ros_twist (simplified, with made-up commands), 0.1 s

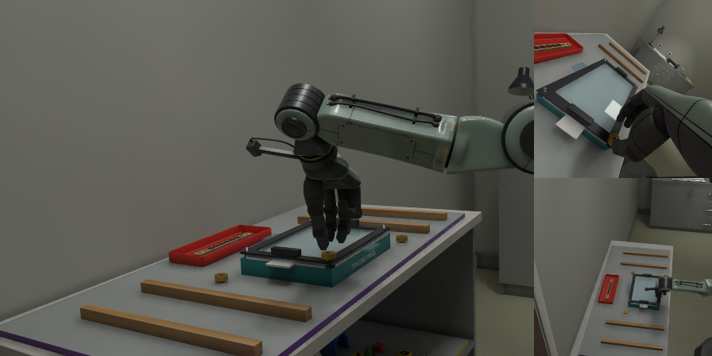R 585 -167 102, 0 0 -100, -30 -95 0, 34, tips 19 29 148, 31 83 150, 8 83 150, -13 49 80. Base. Camera 451 879 370, 22 -96 -15, -97 -22 -6

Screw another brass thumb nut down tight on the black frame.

twist: {linear: {x: -0.078, y: -0.173, z: 0.011}, angular: {x: 0.01, y: 0.03, z: 1.11}}
gripper: {position: 0.035}
thumb: {thumb_x: 0.000, thumb_y: 0.000, thumb_z: 0.000}
index: {index_x: 0.000, index_y: 0.000, index_z: 0.000}
middle: {middle_x: 0.000, middle_y: 0.000, middle_z: 0.000}
ring: {ring_x: 0.000, ring_y: 0.000, ring_z: 0.000}
cmd_vel: {linear: {x: 0.000, y: 0.000}, angular: {z: 0.00}}
